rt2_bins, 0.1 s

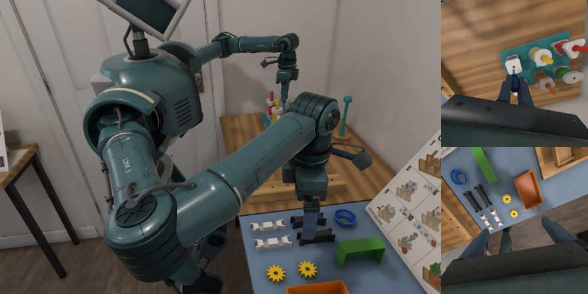R 413 -298 245, 0 0 -100, 0 -100 0, 110. L 428 366 207, -2 3 -100, 31 95 3, 13. Base. Camera 324 -721 660, -13 84 -53, 99 11 -7

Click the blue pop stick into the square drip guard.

0 128 128 128 128 128 128 0 128 128 125 128 128 128 255 128 128 128
